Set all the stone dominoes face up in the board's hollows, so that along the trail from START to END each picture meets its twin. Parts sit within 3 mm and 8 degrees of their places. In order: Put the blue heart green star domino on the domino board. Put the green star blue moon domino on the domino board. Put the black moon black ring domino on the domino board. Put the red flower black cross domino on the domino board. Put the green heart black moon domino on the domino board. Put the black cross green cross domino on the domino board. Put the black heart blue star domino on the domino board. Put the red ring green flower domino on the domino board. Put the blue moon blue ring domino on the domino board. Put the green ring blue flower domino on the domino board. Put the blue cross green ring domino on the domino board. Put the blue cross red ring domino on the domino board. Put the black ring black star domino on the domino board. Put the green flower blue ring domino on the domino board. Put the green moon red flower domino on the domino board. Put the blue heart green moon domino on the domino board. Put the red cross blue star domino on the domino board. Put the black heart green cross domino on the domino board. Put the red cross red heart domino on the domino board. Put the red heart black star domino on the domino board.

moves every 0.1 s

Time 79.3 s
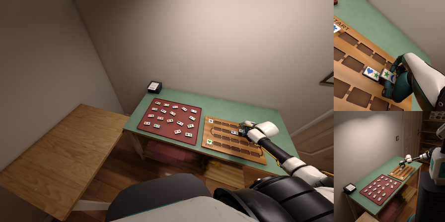C548 R629671353500600500533500594013t517527607i517566608m506545562r490543556l478542551e608594255

R519499491
hold
hold
hold
hold
hold
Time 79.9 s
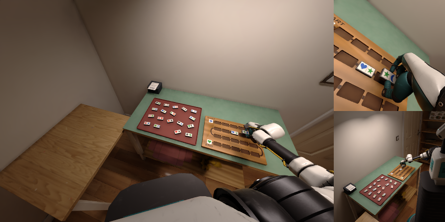C548 R633671351500600500532500595013t517527607i517566608m506545562r490543556l478542551e610591254

hold
R498499499
hold
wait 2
R500505501499498501500
R500513502499497503500
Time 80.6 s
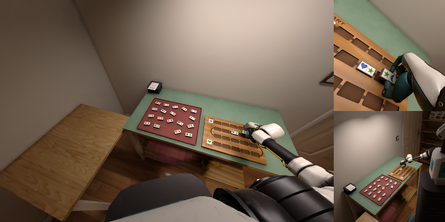C548 R633671351500600500532500595013t517527607i517566608m506545562r490543556l478542551e609592255

R499515501499498503500
R498512500
R498508500
R499505500
R499504499
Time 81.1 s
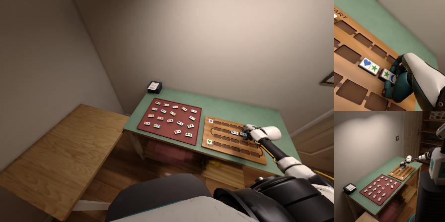C548 R633678352497600498529502596013t517527607i517566608m506545562r490543556l478542551e604599257

R499503499
R498501500
hold
hold
Rt500503499i501496499
R499498499t501500500i500499500
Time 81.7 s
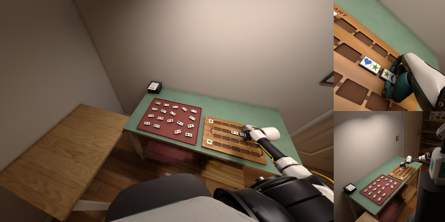C548 R633680352497600499529502596013t517527607i518566608m506545562r490543556l478542551e604600258

R499497499t500498500i500502500
R499495500t499497500i499503500
R499491500t499497500
R498486500i500503500m500500502r500499501l500499501
R493481503500503500500t500498500i500503500m500499506r500499502l500500503
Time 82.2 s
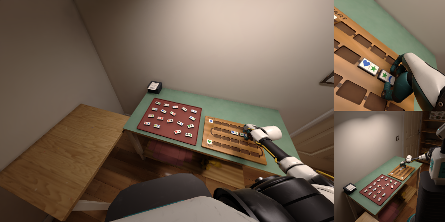C548 R633676352497600499530502595019t517523607i517570608m506544564r490543556l478541551e605598257

R487479507500506500500r500498506l500499504
R476483514500512499500m500500506r500499504l501498506
R466491520500517498500m500500506r500499506
R459499525500521498500m500500505r500499505l500500502
R458504526500521498500r500499503l500500502
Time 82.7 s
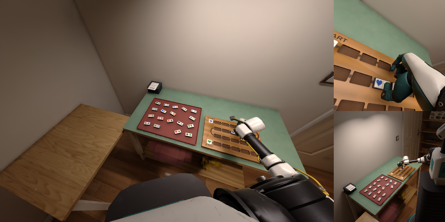C548 R620672360498600499551501586020t517522607i517571608m506544573r490541564l478539558e598606260

R465506521500517498500r500500502
R476505514500512498500r500500501
R489503506500506499500
hold
hold
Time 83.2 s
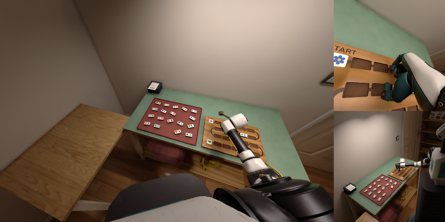C548 R610674366500600500566500575020t517522607i517571608m506544574r490540566l478539559e584617267

hold
R499498500
B502501503
B507504513
B514508528
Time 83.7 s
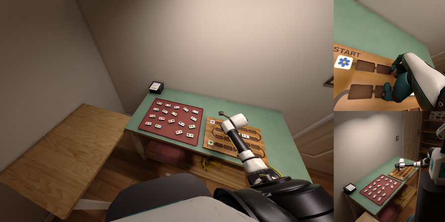C548 R610674367500600500566500575020t517522607i517571608m506544574r490540566l478539559e584617267

B521512543
B527516555
B532519565
B536521571
B537523574
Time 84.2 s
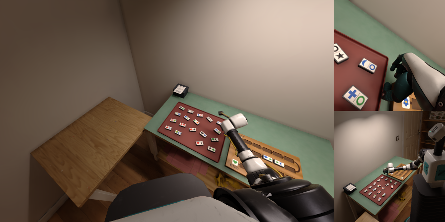C548 R610674366500600500566500575020t517522607i517571608m506544574r490540566l478539559e586617263

B537523575
B535522573
B532519566
B527516555
B522513544
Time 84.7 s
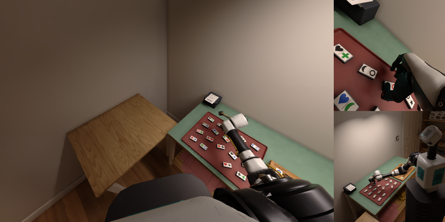C548 R611674365500600499566500575020t517522607i517571608m506544574r490540566l478539559e586617263

B515508529
B507504514
hold
hold
hold
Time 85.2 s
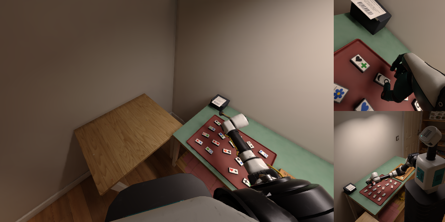C548 R611674366500600500566500575020t517522607i517571608m506544574r490540566l478539559e584617267

hold
hold
R497507500
R497515498t500501500i500499500
R498519497t500503499i500497499r500500499
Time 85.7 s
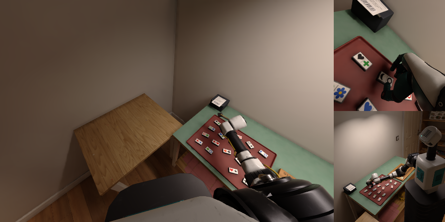C548 R610678365500600499566500575020t517522607i517571608m506544574r490540566l478539559e582618267

R499516498t500505500i500495500r500500501
R499512499i500495500
R498507500i500495500r500500501
R499502500t500499500i500497500
Rt500499499i500498499r500500499
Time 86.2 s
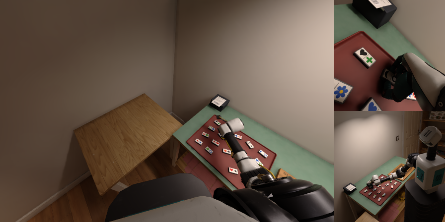C548 R610683366500600500566500575015t517525606i517566608m506544574r490540566l478539559e579620268

Rt501503498i501496498m500500498r500500497l501500498
Rt500505498i501495497m500500497
R499499499m500500497r500500497l501501497
Rt500506499i501493498m500500497r500500497
Rm500500497r500500497l500500498
R499495500m500500497r500500497l500500498
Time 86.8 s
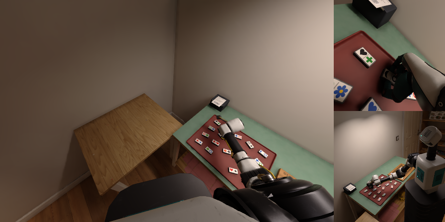C548 R610683365500600500566500575013t517527606i517566608m506544569r490540562l479540556e579620268

R499489499t500505498m500500497r500500497l500500498
R500481496501498500500
R500476490501495500500m500500497r500501497l500501498
R499474480500489500500
R498473470500483500500
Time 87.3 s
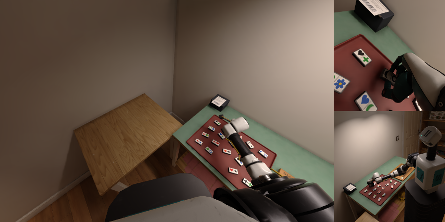C548 R610675361500600500560499580013t517527607i517566608m506544565r490541557l478541552e588615261

R497479464500480500500m500501498r499501499l500501498
R496490464499480500500
R496498469499482501500
R497501478499487501500r500502499
R498501488500492501500
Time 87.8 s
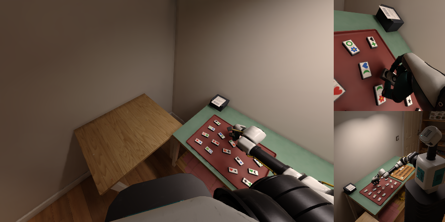C548 R609671346501600500533500595013t517527607i517566608m506545563r490542556l478542551e608594247

R498500496
hold
hold
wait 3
R500498501
hold
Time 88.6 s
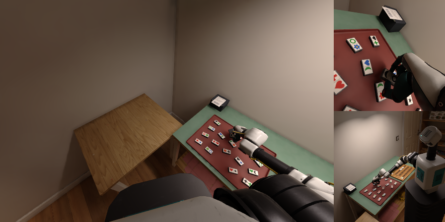C548 R608671345500600500530500595013t517527607i517566608m506545563r490543556l478542550e610592246

hold
hold
B498500497
B492500487
B484500472
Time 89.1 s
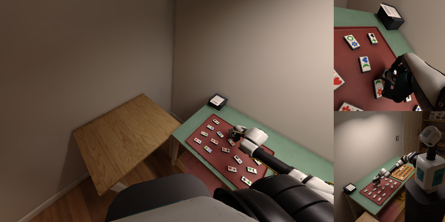C548 R609671344500600500530500595013t517527607i517566608m506545563r490543556l478542550e610592247

B476500458
B469500445
B462500434
B458500428
B457501424
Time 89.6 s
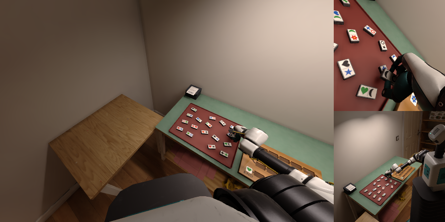C548 R609671344500600500530500595013t517527607i517566608m506545563r490543556l478542550e610592246

B457501424
B458501427
B463501435
B468501444
B474500454
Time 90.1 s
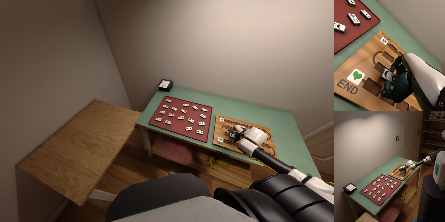C548 R608671345500600500530500595013t517527607i517566608m506545563r490543556l478542550e609593248

B483500469
B492500484
hold
hold
hold
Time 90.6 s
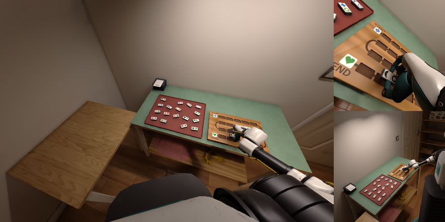C548 R609671345500600500530500595013t517527607i517566608m506545563r490543556l478542550e609593247

hold
hold
R498505497501500500500
R497513497
R497516498501500500500
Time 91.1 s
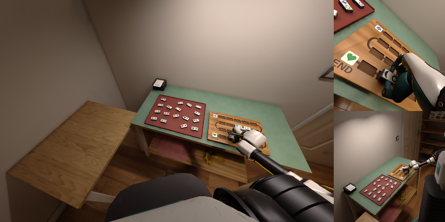C548 R608675344500600501530499595013t517527607i517566608m506545563r490543556l478542550e607596245

R499513500
R499510500
R499507500
R499504500
R499504500
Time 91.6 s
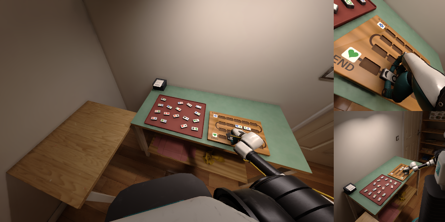C548 R608680344500600502530499595013t517527606i517566608m506545563r490543556l478542550e603603244

hold
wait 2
Rt500502499i501496498
R499498499t500499500i500499500
Rt500498500i500502500
R499496500t499496500i499503500
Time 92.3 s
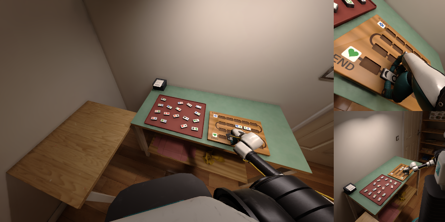C548 R608680344500600502530499595015t517526607i517567608m506545563r490543556l478542550e602603244

R499491500
R498486501t500499500i500501500
R491481505500499500500t500499500i500503500m500499504r500499502l500499501
R481479510500497500500t500499500m500499506r500498506l501498505
R468481518500495500500m500500506r500499504l500498504
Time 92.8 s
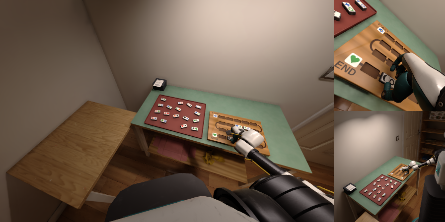C548 R606675345500600502529498596019t517523607i517570608m506544565r490543557l478541551e605599245

R458487525499493500500m500500506r500497504l501499506
R449491530499492500500m500500505r500498504
R446494531500492500500m500500504l501499504
R445496532500491500500m500500502l500500502
R446498531500491500500r500500502l500500501
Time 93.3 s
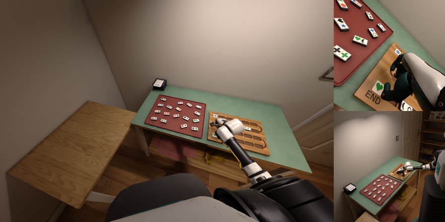C548 R581670360500600501515499599021t517522607i517572608m506544574r490540564l479539559e585619255

R446499531500491500500
R445499531500492499500r500501501
R445499531500492499500r500501501
R445500531500492500500
R446502531500492500500
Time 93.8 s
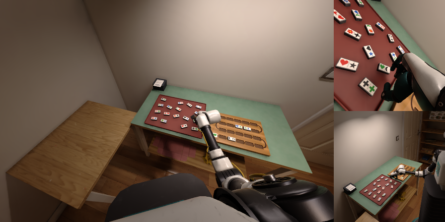C548 R553670376500600500500500600021t517522607i517572608m506544574r490540566l479539559e556628272

R446502531500491500500
R446503530501491500500
R447503530501492500500
R450504528500493500500
R455503525500493500500
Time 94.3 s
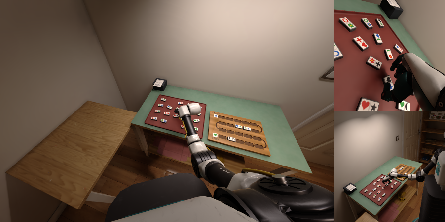C548 R526673392500600500485500599021t517522607i517572608m506544574r490540566l479539559e533622289

R466502518501495500500
R477501511501496500500
R489500504
hold
hold
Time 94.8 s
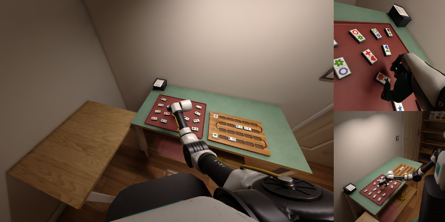C548 R516674398500600500479500598021t517522607i517572608m506544574r490540566l479539559e527617295

R500498499
hold
hold
hold
R500498499
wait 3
R499506498
R499515498i500499499
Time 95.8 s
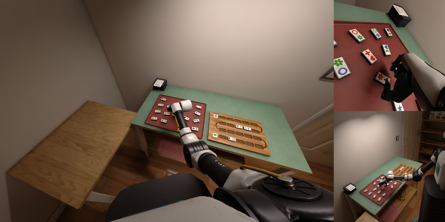C548 R516675398500600500479500598021t517522607i517572608m506544574r490540566l479539559e527617295

R499519499t500503499i500496498m500500499r500500499
R499517500t500505500i500495500m500500501r500499500
R500512499t501505500m500500501r500499500
R500507499i501496501r500500501
Ri500499500r500501500
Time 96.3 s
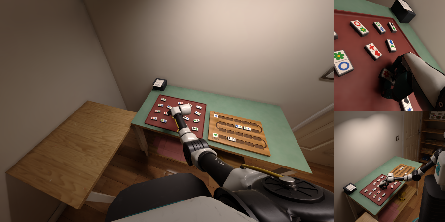C548 R516683398500600500479500598014t517527606i517567608m506544574r490540566l479539559e526616297

R499500498t499499499i500498499m500500499
Rt499501499i500496498m500500497r500500497l500500498
Rt500504498i501494497
Ri501495498m500500497r500500497l501500497
Rt501506499i501493498m500500497r500500497
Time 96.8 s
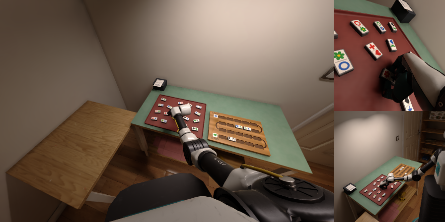C548 R516683398500600500479500598013t517527606i517566607m506544572r490540564l478539557e526616297

Rm500500497r500500497l501501498
R499495499m500500497r500500497l500500498
R499489499m500500497r500500497l500500498
R505482497500501500500
R514476494501503500500m500500497r500501497l500501498
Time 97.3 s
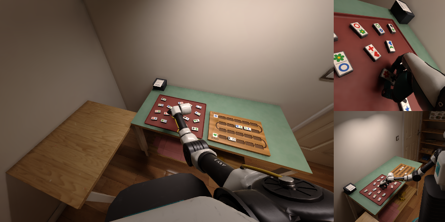C548 R517680397500600500480500598013t518527607i517565608m506544567r490540559l479540554e527617296

R528473487500505500500
R542472481500507500500
R554476476500509500500t500506497m500501498r499501499l500501499
R561485473500511500500
R564492472499512500500
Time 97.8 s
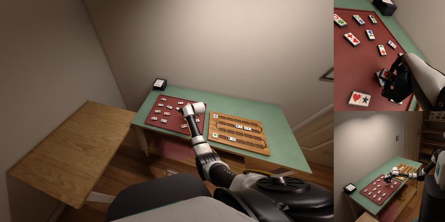C548 R539669388500600501493499600013t518527607i517565608m506545563r490541557l478541552e542625284

R564496472499512500500t500505497r500502499l500500499
R563497473500511500500
R562498473500511500500
R563499472500511500500
R564501472500511500500
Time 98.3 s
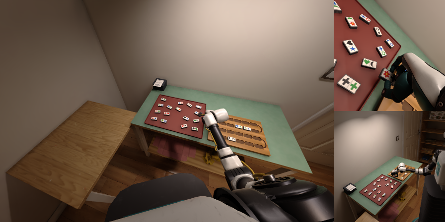C548 R572668374500600501514500599013t518527607i517566608m506545563r490543556l478541551e570624269

R560502474500511500500
R556503475499510499500
R545503480499508499500
R533502485500506499500
R518501492500504500500
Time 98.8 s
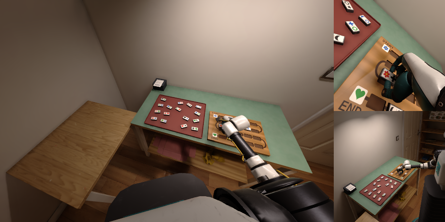C548 R596670364500600500528500596013t518527607i517566608m506545563r490543556l478541551e590614259

R507499496
hold
hold
hold
R499499500
hold
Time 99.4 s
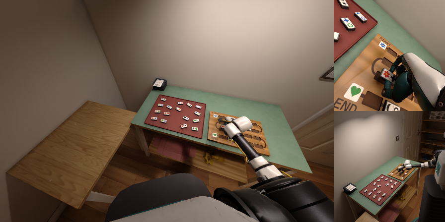C548 R600671362500600500531500595013t518527607i517566608m506545563r490543556l478541551e592613258

R499503501500499500500
R499510503500498501500
R499515503500498502500
R499515501
R499511500
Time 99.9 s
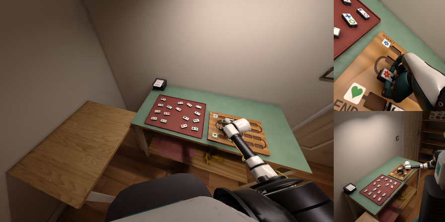C548 R600677363498600500528501596013t518527607i517566608m506545563r490543556l478541551e589615260

R499507500
R499504500
R500504499
R499503499
R499501500
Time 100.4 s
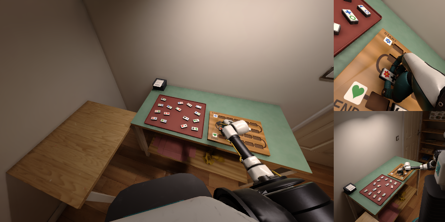C548 R600680363498600500528501596013t518527606i517566608m506545563r490543556l478541551e587617261

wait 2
Rt500502499i501496499
R499498500t500500501i500499500
Rt500498500i500502500
R499496500t499496500i499503500
R499492499t500497499
R498487500t500499500i500502500m500500501r500499501l500500501
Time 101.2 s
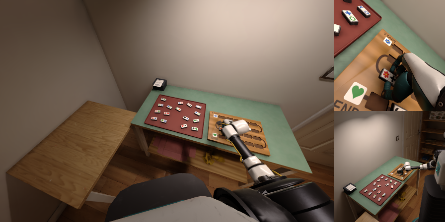C548 R600679363498600500528501596018t517524607i517568608m506545563r490543556l478541551e588616260

R492481503500497500500t500499500i500503500m500499505r500498504l500499504
R484477508500495500500i500503499m500498507r500499503l500499503
R471479514500491499500m500499507r500499506l501498505
R460485519500488499500m500500506l501500503
R452492523500485500500l500501503
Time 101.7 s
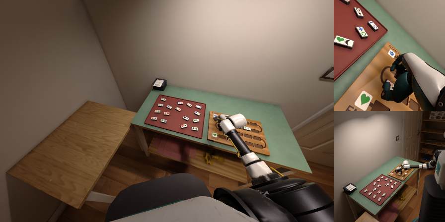C548 R589670369499600500517500599020t517523607i517572607m506543572r490541562l478540556e585617264

R450496524500484500500r500500502l500500502
R450501524500484499500m500500501r500500502
R450503524500485499500
R454506522501486500500r500500502l501500501
R459506520501487500500r500499501l501500501
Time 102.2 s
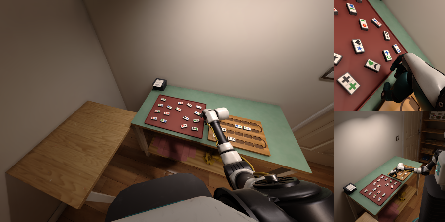C548 R565671381500600500490500599020t517523607i517572607m506543574r490541565l478540559e565624277

R469506514501490500500
R479503509501494500500
R490501503500497500500
hold
hold
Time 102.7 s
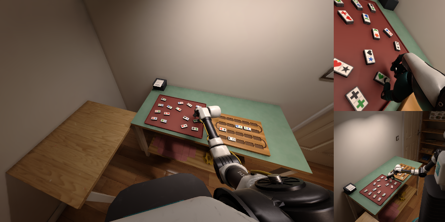C548 R555674385500600500479500598020t517523607i517572607m506543574r490540566l479540559e557623282

hold
hold
R499507500
R498515500501500499500
R498520500t500503499i500498499
